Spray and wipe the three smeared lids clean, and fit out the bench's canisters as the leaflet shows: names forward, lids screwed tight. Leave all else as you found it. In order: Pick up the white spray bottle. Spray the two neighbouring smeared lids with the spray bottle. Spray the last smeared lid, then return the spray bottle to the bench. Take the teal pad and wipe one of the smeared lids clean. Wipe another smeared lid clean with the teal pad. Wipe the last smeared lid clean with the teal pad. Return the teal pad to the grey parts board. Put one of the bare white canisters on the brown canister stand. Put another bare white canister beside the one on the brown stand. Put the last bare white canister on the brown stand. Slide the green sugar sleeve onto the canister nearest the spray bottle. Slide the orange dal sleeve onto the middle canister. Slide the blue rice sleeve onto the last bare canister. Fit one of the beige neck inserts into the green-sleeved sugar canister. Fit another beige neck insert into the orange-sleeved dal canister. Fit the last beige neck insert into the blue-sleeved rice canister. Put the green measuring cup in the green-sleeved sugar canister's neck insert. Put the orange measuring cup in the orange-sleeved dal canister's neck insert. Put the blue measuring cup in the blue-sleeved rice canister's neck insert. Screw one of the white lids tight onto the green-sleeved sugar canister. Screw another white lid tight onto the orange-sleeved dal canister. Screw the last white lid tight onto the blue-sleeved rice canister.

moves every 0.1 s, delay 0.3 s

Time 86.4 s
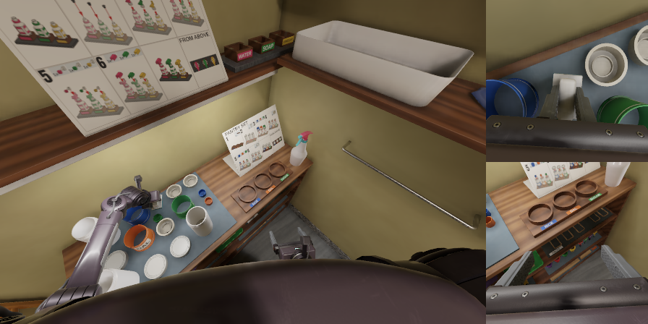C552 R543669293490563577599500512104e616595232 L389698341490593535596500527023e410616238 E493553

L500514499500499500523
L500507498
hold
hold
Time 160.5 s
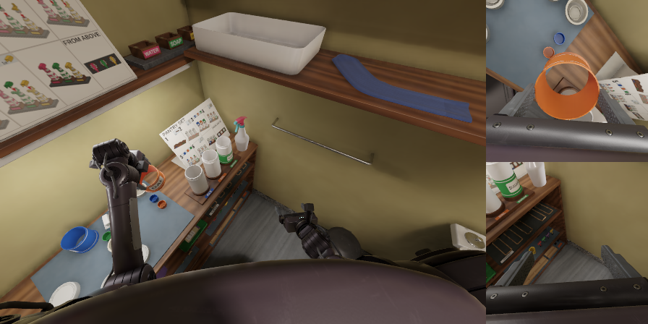C553 R551667317491562578599500512104e619588243 L402641340490597524495475597094e432622243 E493553

B513484471
B506493486
hold
hold
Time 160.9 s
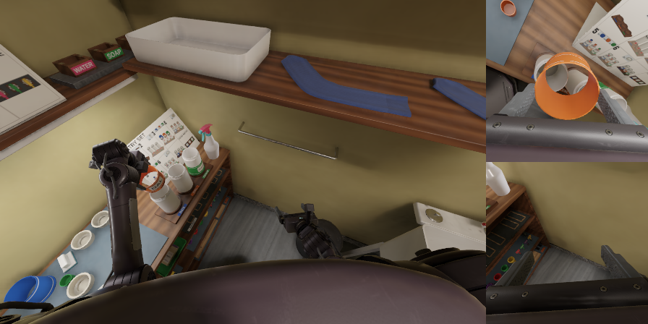C553 R550667316491562578599500512104e619588242 L401641339490597524495476597094e432622244 E493553

hold
hold
hold
hold
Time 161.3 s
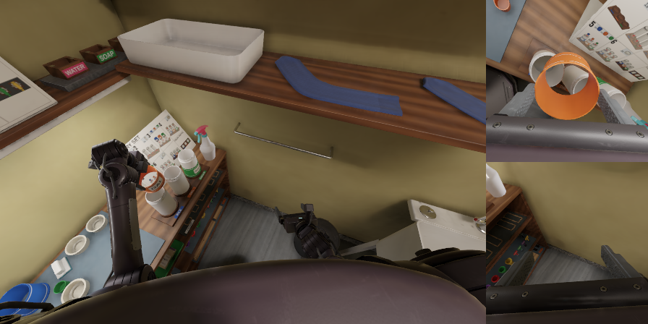C552 R550667317491562578599500512104e621588243 L402641340491597524495475597094e435623248 E493553

hold
hold
hold
L505494513498497497500
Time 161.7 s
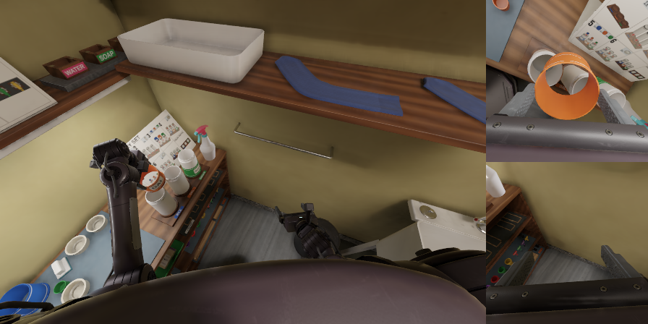C552 R551667317491562578599500511104e621588242 L402641340490597524495475597094e434622247 E493553

L511492530494494495500
L512497543490492494500
L509505546488492494500
L505508540488492495500
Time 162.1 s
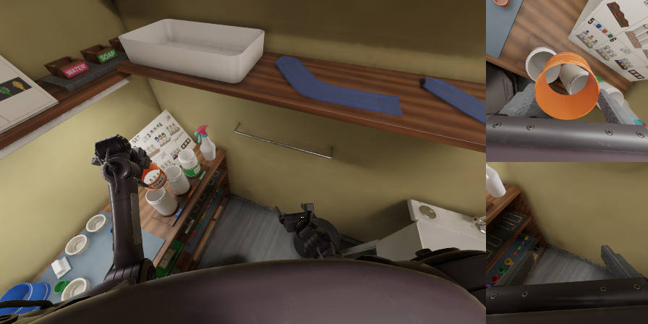C552 R551667318491562578599500512104e621588244 L404640345493597522492478597094e434622251 E493553

L502509530490494496500
L501505515495497498500
hold
hold
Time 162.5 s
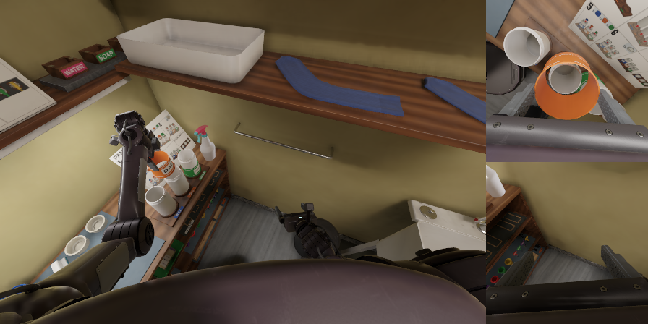C553 R551667317491562578599500511104e621588242 L407642362499600502479497598094e430609273 E493553

hold
hold
hold
hold
